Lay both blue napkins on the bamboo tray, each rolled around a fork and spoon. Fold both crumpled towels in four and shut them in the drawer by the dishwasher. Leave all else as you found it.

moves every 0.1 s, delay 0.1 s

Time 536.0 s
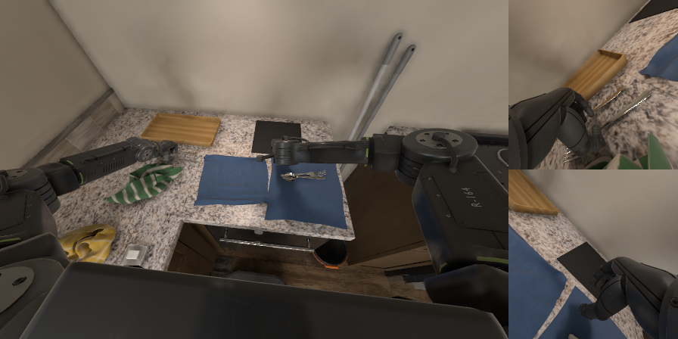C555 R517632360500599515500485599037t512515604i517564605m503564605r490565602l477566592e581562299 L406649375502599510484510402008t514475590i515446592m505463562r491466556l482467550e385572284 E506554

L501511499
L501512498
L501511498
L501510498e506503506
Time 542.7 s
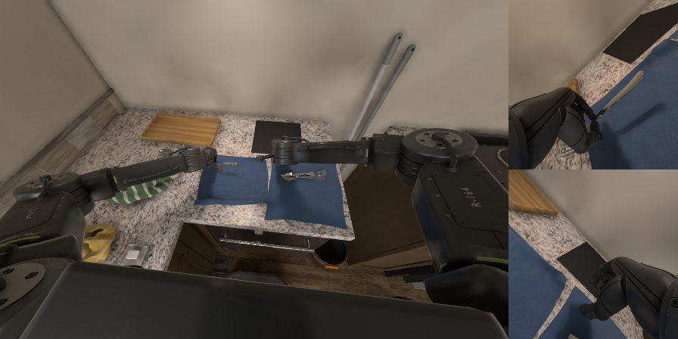C555 R517632360500599515500485599037t512515604i517564605m503564605r490565602l477566592e580562299 L456644360500599510491510401000t514468590i516454591m505462553r491464547l481465543e393582288 E506554

L537515489500499500500e525516512
L529517492
L521514494
L512508496
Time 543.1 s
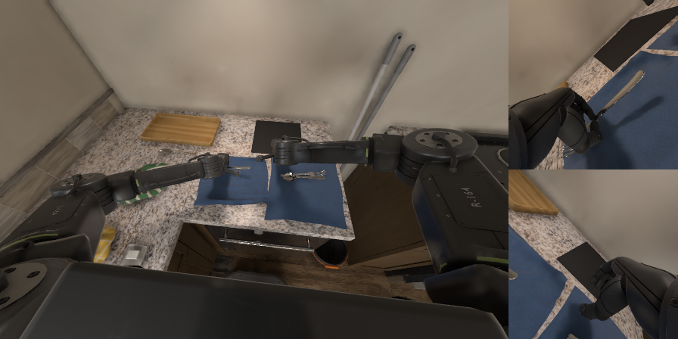C555 R517632360500599515500485599037t512515604i517564605m503564605r490565602l477566592e580562299 L468649356500600510492510401000t514468590i516454591m505462553r491464547l481465543e401587292 E506554

hold
hold
hold
hold
hold
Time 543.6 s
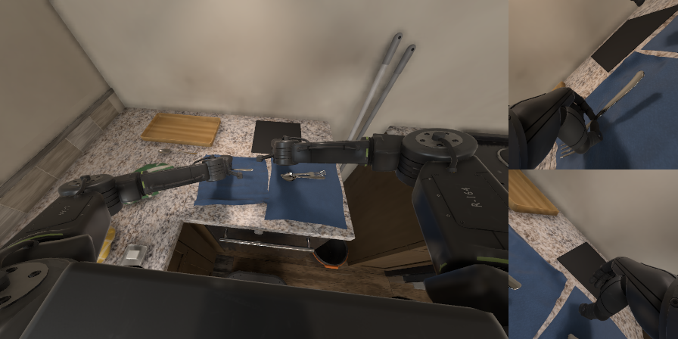C555 R517632360500599515500485599037t512515604i517564605m503564605r490565602l477566592e580562299 L470651356500600510492510401000t514468590i516454591m505462553r491464547l481465543e404589292 E506554

hold
L499500500
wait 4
Lt502492496
L501501498
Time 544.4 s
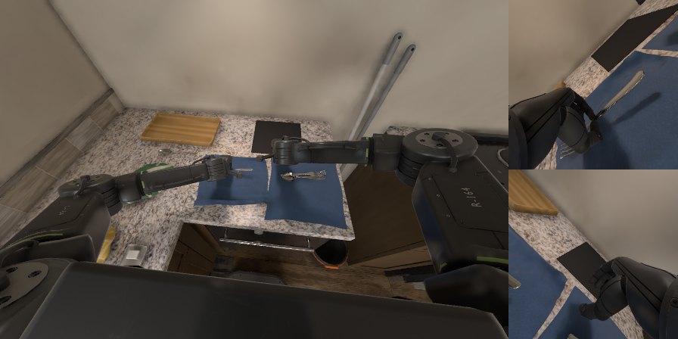C555 R517632360500599515500485599037t512515604i517564605m503564605r490565602l477566592e580562299 L470651356500600510492510401000t514468590i516454591m505462553r491464547l481465543e404589292 E506554

L501503498
L501505498
L500506499
L500506499
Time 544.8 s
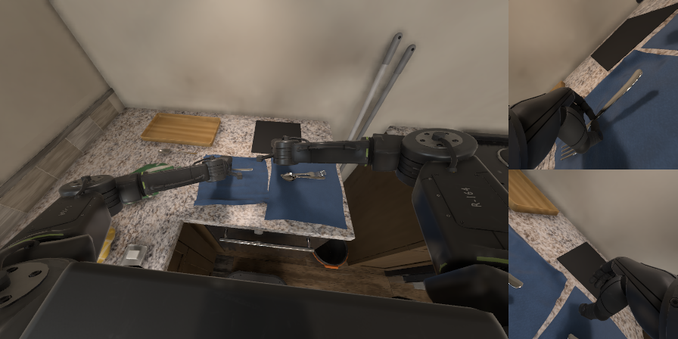C555 R517632360500599515500485599037t512515604i517564605m503564605r490565602l477566592e580562299 L470652356500600510492510401000t515468590i516454591m505462553r491464547l481465543e404590292 E506554

L501506499
L501506498
L501505498
L500504499
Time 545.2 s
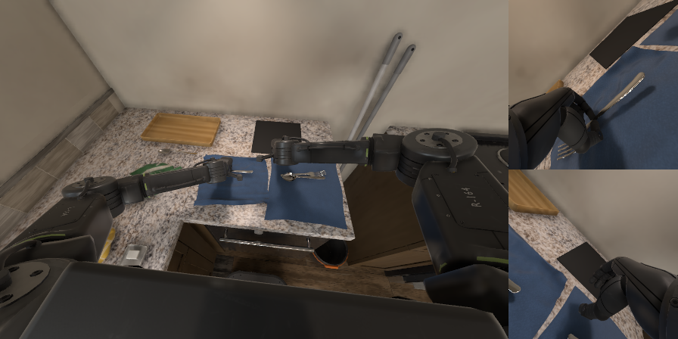C555 R517632360500599515500485599037t512515604i517564605m503564605r490565602l477566592e580562299 L470654356500600510492510401000t515468590i516454591m505462553r491464547l481465543e405591292 E506554

L500503499
hold
hold
hold
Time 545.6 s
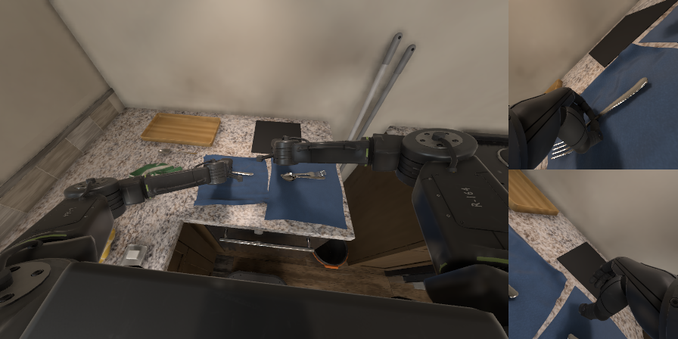C555 R517632360500599515500485599037t512515604i517564605m503564605r490565602l477566592e580562299 L470656356500600510492510401000t515468590i516454591m505462553r491464547l481465543e405591292 E506554

Lt501493497
Lt501497498i501503498
Lt500501500i500501500
L501500499i500499500
Lt500501500i500498500
Lt500502500i500497500
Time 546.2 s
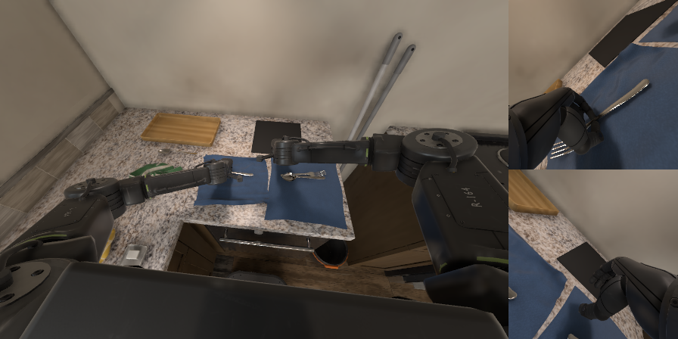C555 R517632360500599515500485599037t512515604i517564605m503564605r490565602l477566592e580562299 L470656356500600510492510401000t515470590i516453591m505462553r491464547l481465543e405591292 E506554

hold
hold
Lt500499500m500501504r500500501l500501503
Lt500503500i499497500m500500505r501503503
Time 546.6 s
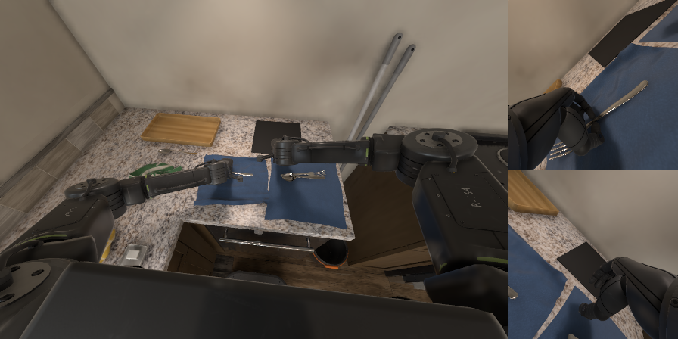C555 R517632360500599515500485599037t512515604i517564605m503564605r490565602l477566592e580562299 L470656356500600510492510401003t515472590i516450591m505463553r491464547l481465543e405592292 E506554

Lm500500505r500502505l501502505
Li499497500m500500505r500501503l501500503
Lt500501500i500499500m500500502r500500502l500500503
Lt500502500i500498500m500500502r500500502l500500501
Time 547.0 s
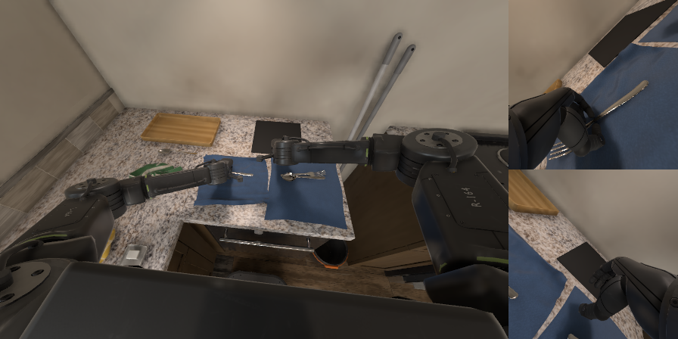C555 R517632360500599515500485599037t512515604i517564605m503564605r490565602l477566592e580562299 L470656356500600510492510401007t515474590i515447592m505463560r491466552l482467547e405592292 E506554

Lm500500502l500500501
L500493499r500500502l500500501
L500482499m500500502r500500502
L499473499
L497469500l501500501
